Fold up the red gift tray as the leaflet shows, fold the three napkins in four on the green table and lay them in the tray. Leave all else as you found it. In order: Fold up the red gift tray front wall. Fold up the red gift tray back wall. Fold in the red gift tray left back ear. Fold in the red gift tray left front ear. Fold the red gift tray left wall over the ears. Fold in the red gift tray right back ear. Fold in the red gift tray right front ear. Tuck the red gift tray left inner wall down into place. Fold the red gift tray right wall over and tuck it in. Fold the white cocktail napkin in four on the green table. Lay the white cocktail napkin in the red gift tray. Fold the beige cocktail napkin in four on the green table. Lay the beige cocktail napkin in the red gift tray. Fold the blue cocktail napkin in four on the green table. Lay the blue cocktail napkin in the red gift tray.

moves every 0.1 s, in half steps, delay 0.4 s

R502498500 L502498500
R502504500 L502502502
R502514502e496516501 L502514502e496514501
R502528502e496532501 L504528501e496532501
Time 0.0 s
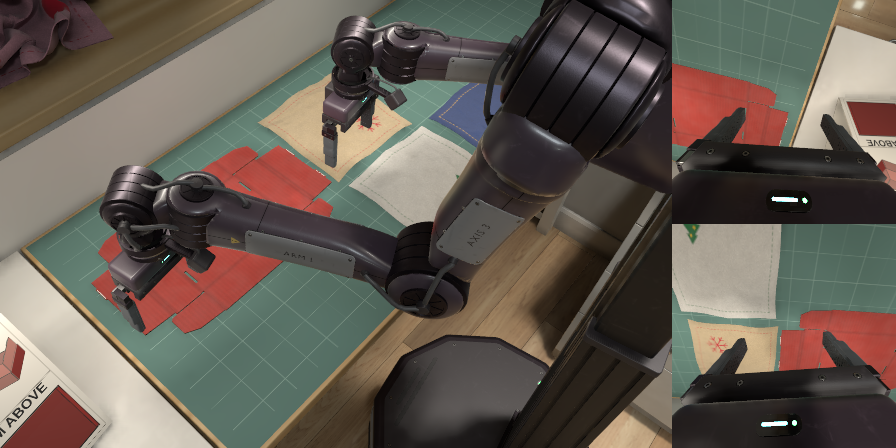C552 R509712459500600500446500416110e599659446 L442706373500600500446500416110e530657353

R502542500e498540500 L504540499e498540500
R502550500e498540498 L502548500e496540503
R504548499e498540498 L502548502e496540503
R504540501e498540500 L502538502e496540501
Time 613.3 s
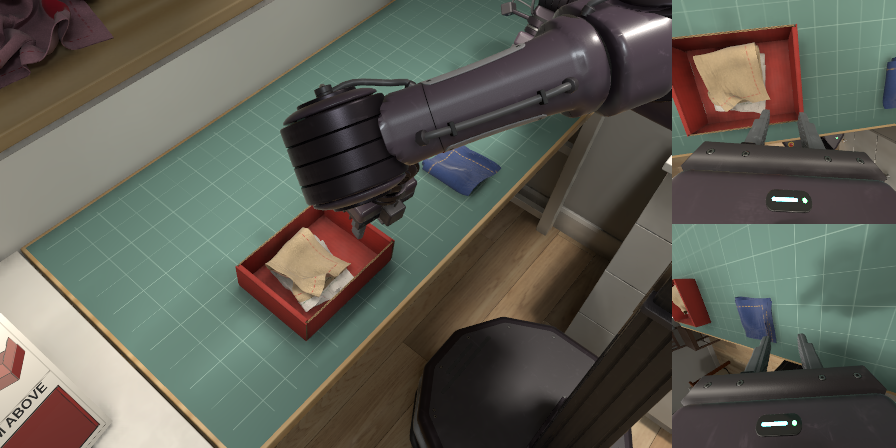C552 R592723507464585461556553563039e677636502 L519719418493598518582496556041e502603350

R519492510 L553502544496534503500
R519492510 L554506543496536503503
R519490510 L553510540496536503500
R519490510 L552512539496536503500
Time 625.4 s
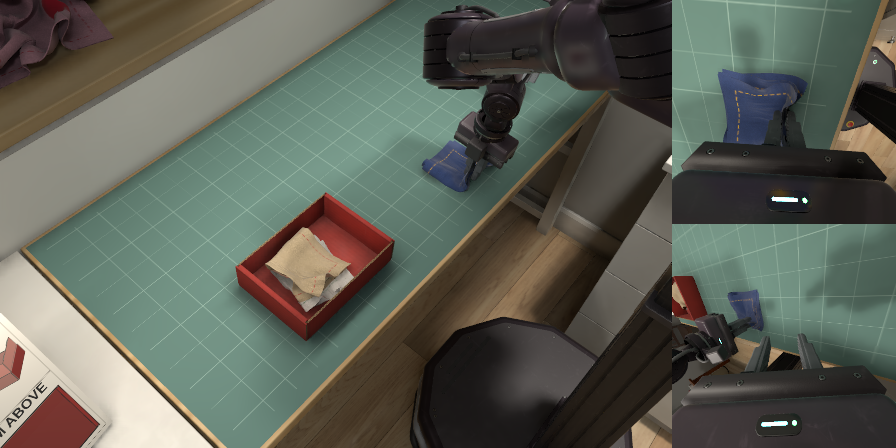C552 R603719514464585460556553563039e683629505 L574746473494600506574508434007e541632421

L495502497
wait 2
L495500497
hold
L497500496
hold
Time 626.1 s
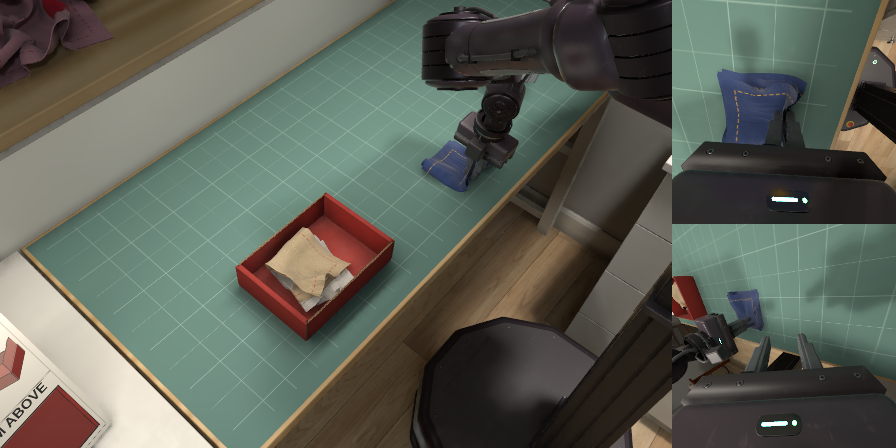C552 R602719514464585460556553563039e683629505 L574746472494600506574508434006e541632421

L499500497
hold
hold
L499500497500500500497
hold
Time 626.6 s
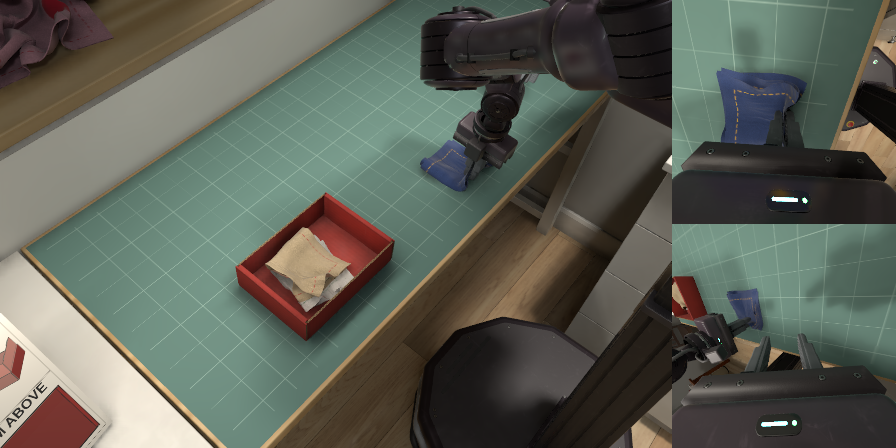C552 R602719514464585460556553563039e683629505 L573746472494600506575508434004e540632421

hold
L499500497500500500504
hold
L499500497502500501504
hold
L499500497500500500500
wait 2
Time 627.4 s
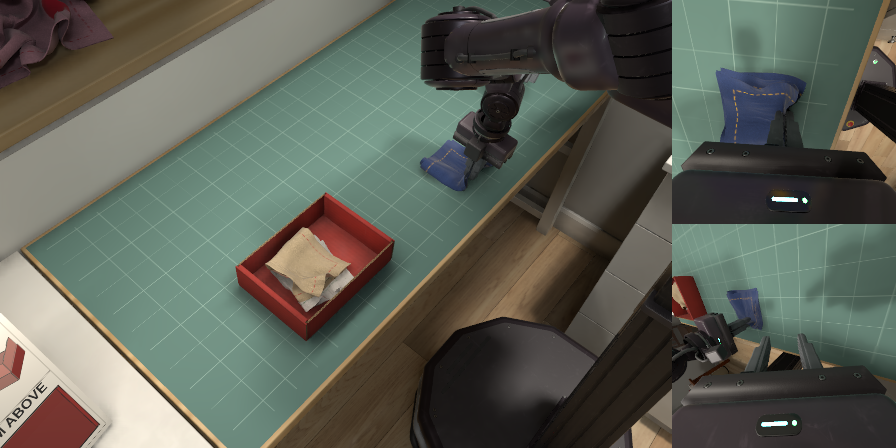C552 R602719514464585460556553563039e683629504 L573746472494600505575508434003e541632421

hold
L499496497
L499490497
L498484499498500499500
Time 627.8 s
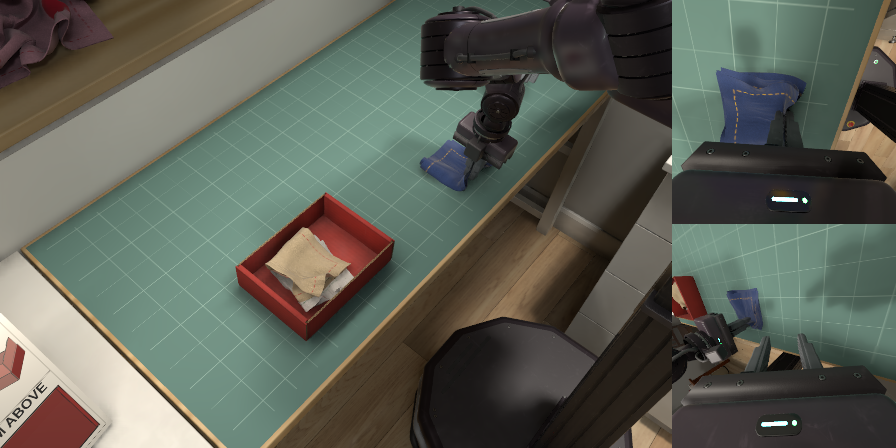C552 R602719514464585460556553563039e683629504 L573746472493600506575509434003e540632421

L498478499
L498474499499500497500
L496472500
L494470499499500497500
L493470501498498499500
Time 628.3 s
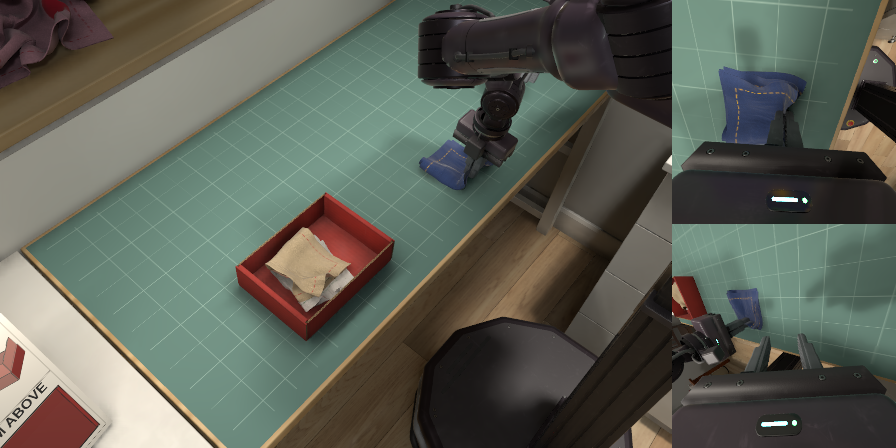C552 R602719514464585460556553563039e683629504 L573744473494600505575508434003e539630421

L489468503498496499500
L487468502
L487472502500498500500
L492478498500498500500
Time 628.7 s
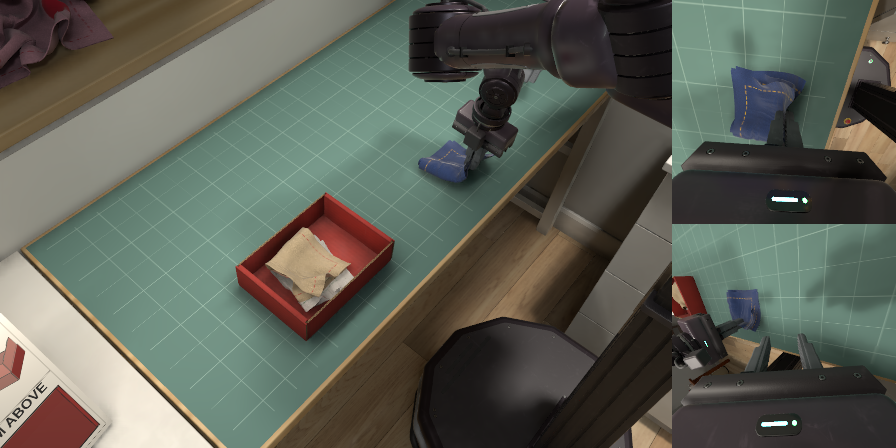C552 R602719514464585460556553563039e683629504 L571738473495600504575506434003e535627421

hold
L498496499
hold
hold
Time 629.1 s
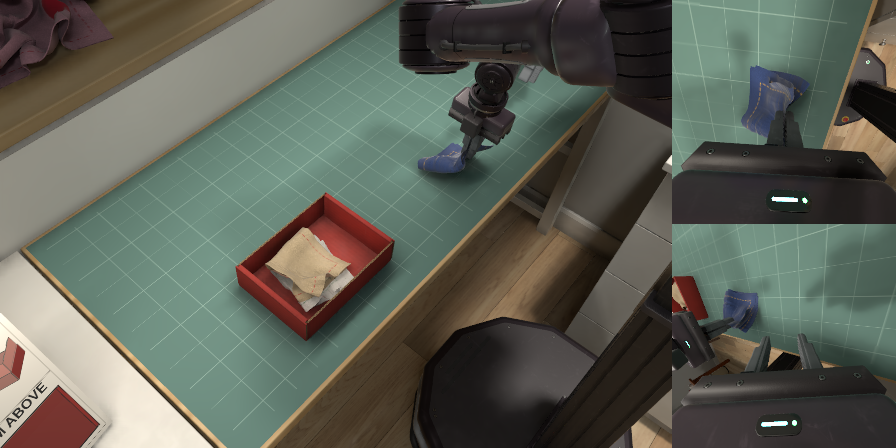C552 R602719514464585460556553563039e683629504 L569732474496600504576506435003e532625421

hold
L497488496501498498500
L495476497499496497500
L488466496498494499500
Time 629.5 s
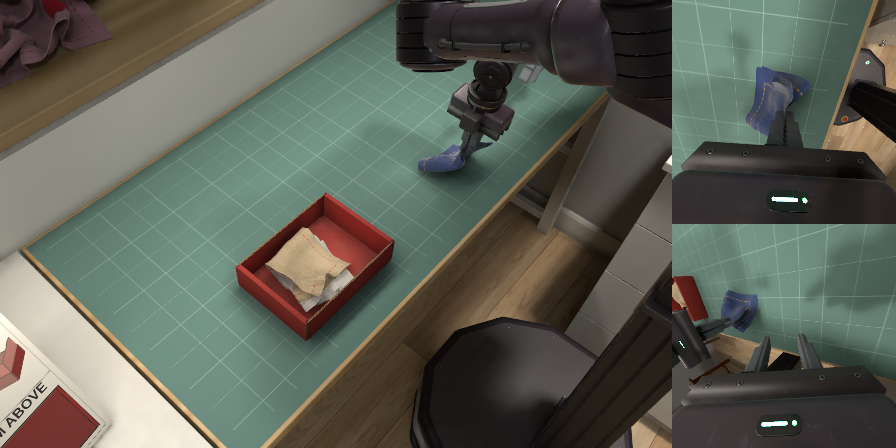C552 R602719514464585460556553563039e683629504 L568731474496600504577506436003e532624421

L486458497500490500500
L482458495501488498500
L482460491499488497500
L481464490498486499500
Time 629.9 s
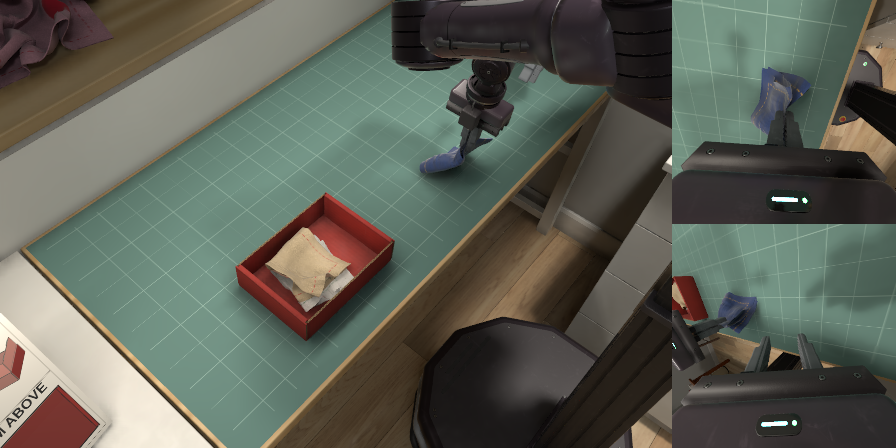C552 R602719514464585460556553563039e683629504 L568727474497600503578505437003e530623420

L479468489498484499500
L476470485498482499500
L475472482500482500500
L473474479500478500500
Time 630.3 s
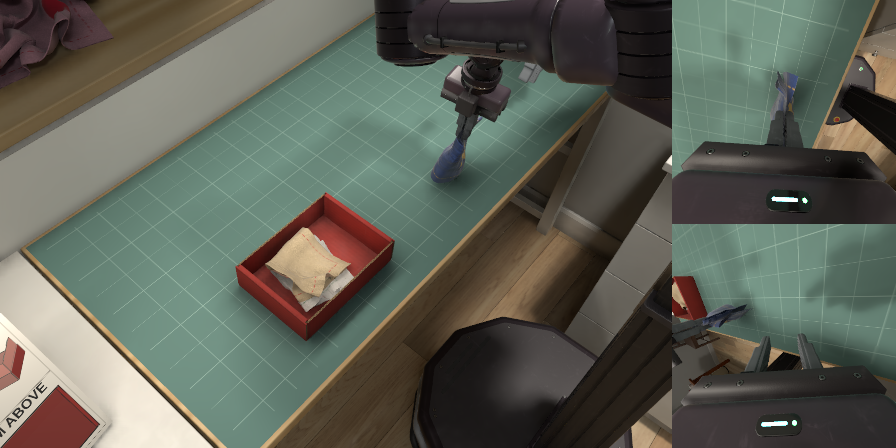C552 R602719514464585460556553563039e683629504 L564718473497600503583504445003e525619418

L470474475498476499500
L468476471498474499500e476482478
L465478468497472501500e473472479
L464480462497470501500e470462479
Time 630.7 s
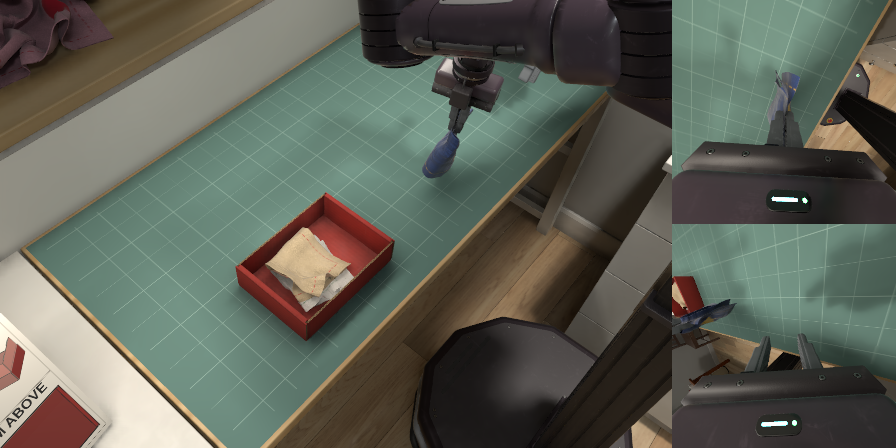C552 R602719514464585460556553563039e683629504 L558711470497600502591503460003e518616413

L463480460497466501500e469468472
L461482459498464499500e472476467
L460486456498466499500e474470468
L466490461497472501500e480476473
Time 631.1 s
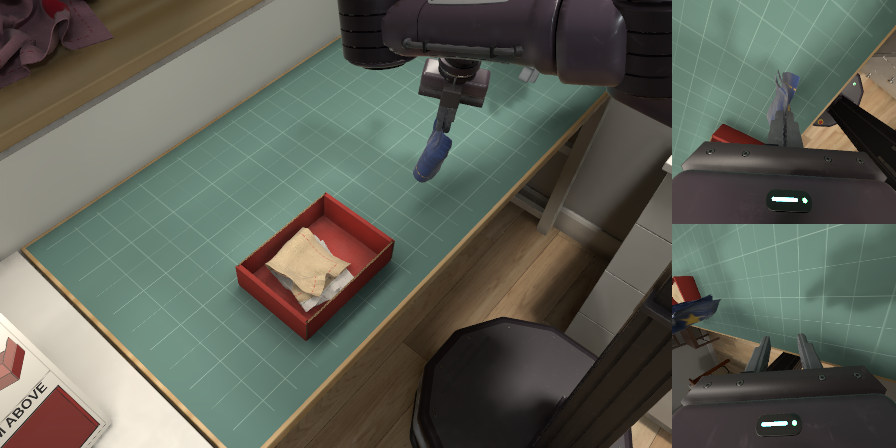C552 R602719514464585460556553563039e683629504 L550707463497600500598503480003e512610407

L477494472499478502500
L488498484500488500500
hold
hold
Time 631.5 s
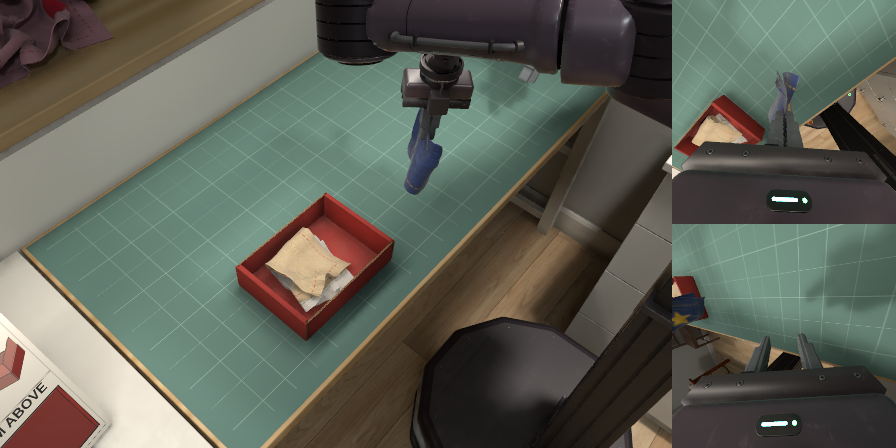C552 R602719514464585460556553563039e683629504 L541703455498600498600502506003e506605400

hold
hold
hold
hold
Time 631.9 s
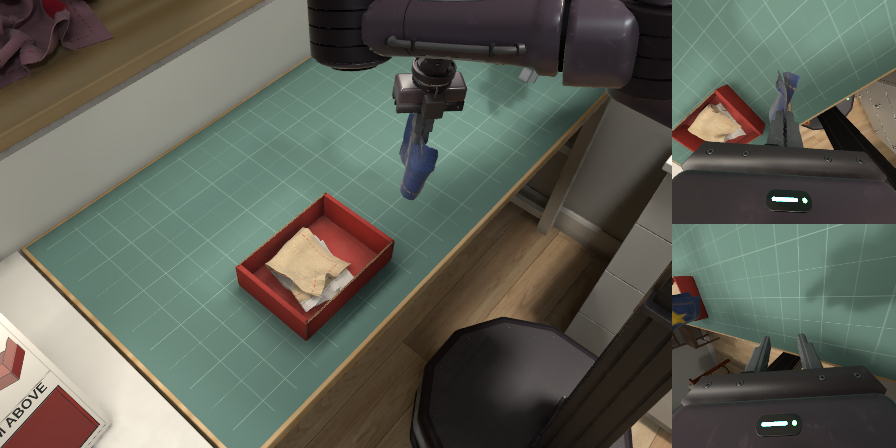C552 R602719514464585460556553563039e683629504 L540703453498600497599502511003e505605398

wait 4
L492494489500492500500
L484490480500482500500
L473488470501472503500
L466486461501466503500
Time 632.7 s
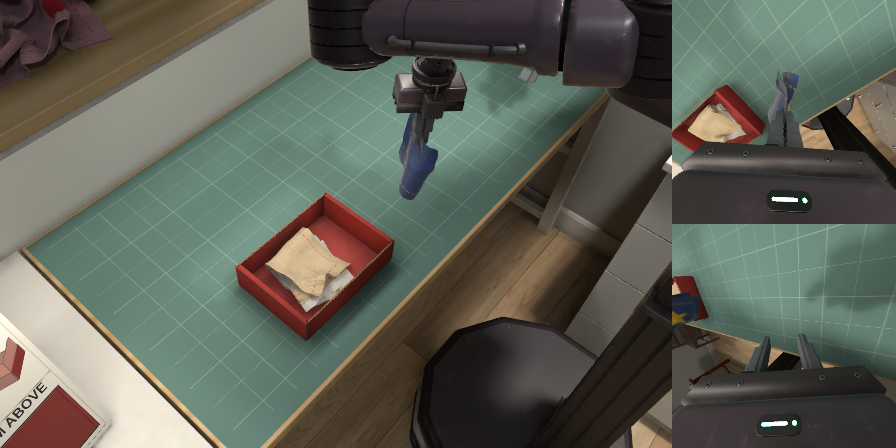C552 R602719514464585460556553563039e683629504 L540703453498600497599502511003e505605398

L461486459499466502500e482482457
L459486458499468502500e485470465
L461490459499472502500e485472460
L459494458499474502500
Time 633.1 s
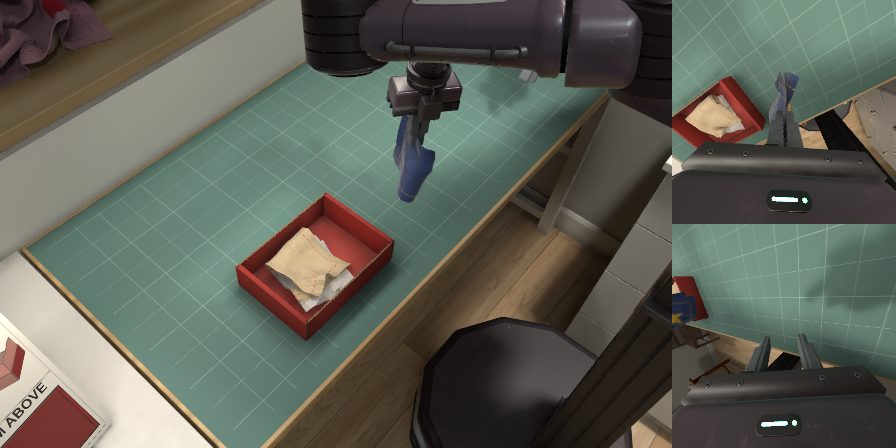C552 R602719514464585460556553563039e683629504 L536702450497600497597503523003e503604393

L457496454499474502500
L453498452500476504500
L451500447500478504500
L450500446498480504500
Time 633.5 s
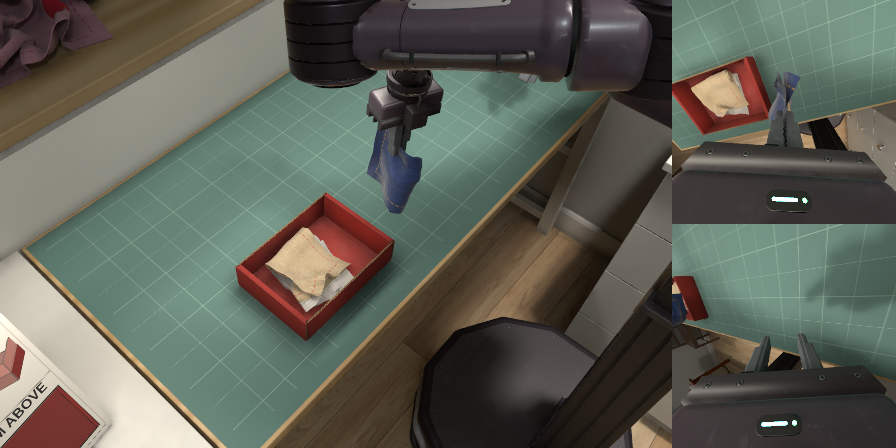C552 R602719514464585460556553563039e683629504 L526699440497600496587505549003e499599381

L451500447498482504500
L452500449498484504500
L455502453497488505500
L457502457495492504500
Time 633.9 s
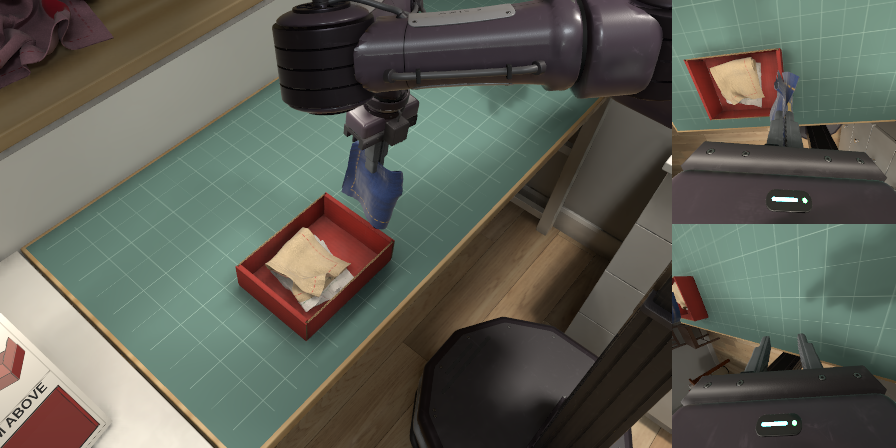C552 R602719514464585460556553563039e683629504 L515699429495600495577507564003e498597368

L463504460496494503500
L465508463498496504500
L469512465497498505500e501492485
L468514467497498505500
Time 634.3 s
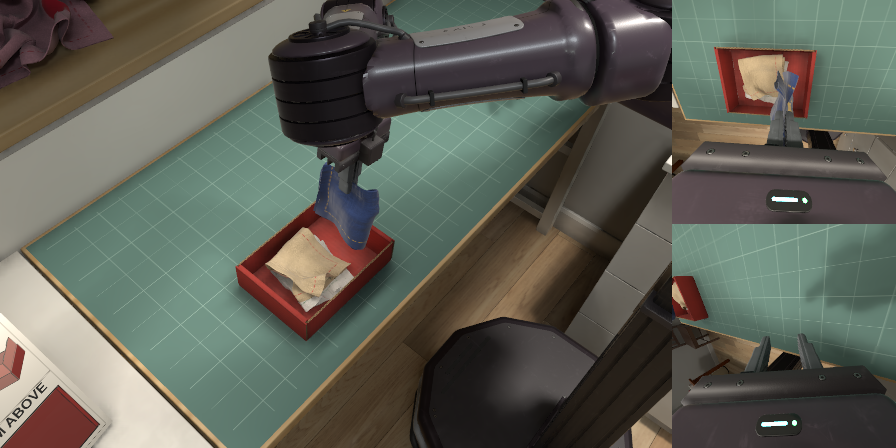C552 R602719514464585460556553563039e683629504 L505699418493599492569511572003e499596358

L470516471498498504500
L474518472496498503500
L480516478e503512495
L487510486498500504500
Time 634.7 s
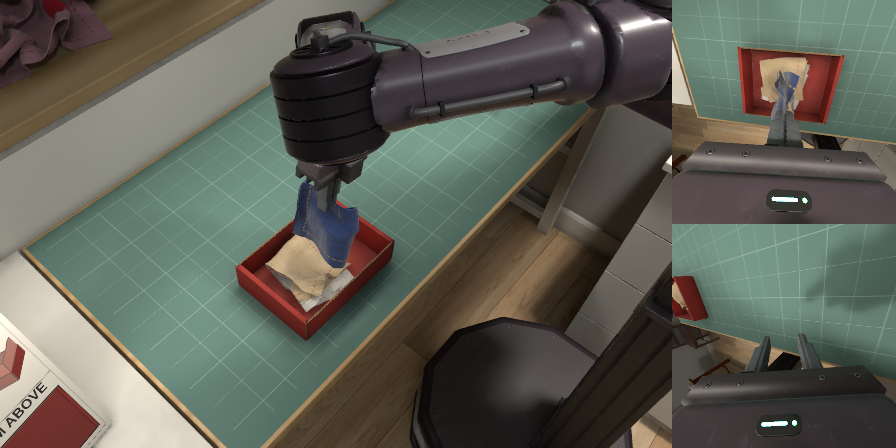C552 R602719514464585460556553563039e683629504 L498701411491599490567514573003e500595355

L495504493
L501500498500500500500
hold
hold
